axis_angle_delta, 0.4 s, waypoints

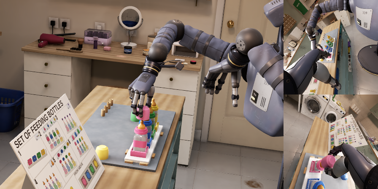R 536 -84 193, 0 0 -100, 74 67 0, 39, tips 15 19 124, 24 73 126, 6 72 125, -10 43 56, -22 42 51. L 370 200 342, 0 0 -100, -9 100 0, 96, tips 15 12 123, 21 -106 124, 4 -106 125, -13 -107 122, -28 -104 102. Camera 1022 1429 784, -29 -91 -32, -96 28 7

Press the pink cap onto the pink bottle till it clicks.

right position: 0.2 -0.2 -2.2; rotation: 0.13 -0.99 -0.10 0.1; gripper: 2.4; thumb: 0.2 2.9 -0.8; index: -0.2 -1.5 -0.3; middle: 0.0 -1.4 -0.4; ring: 0.0 0.0 0.0; little: 0.1 -0.1 0.0
left position: 0.0 0.0 0.0
